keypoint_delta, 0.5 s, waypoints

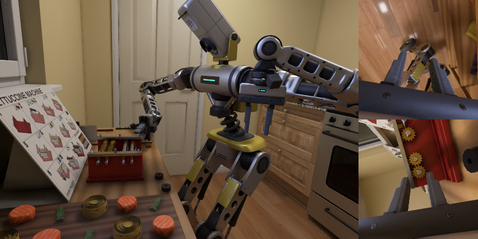R -155 263 831, -22 15 -96, 4 99 15, 29. L 218 144 569, 0 100 0, -95 0 30, 40. Base. Camera 341, 1 22 98, 100 -5 0

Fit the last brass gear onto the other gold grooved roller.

R473468536592554500550543515 L500500500 B500500500
